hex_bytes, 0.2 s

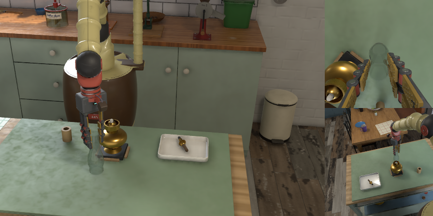R -217 763 1171, 0 100 1, -80 1 -60, 37. Camera 914, 1 48 88, 100 -2 0

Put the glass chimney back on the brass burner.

800800800800800800CC0
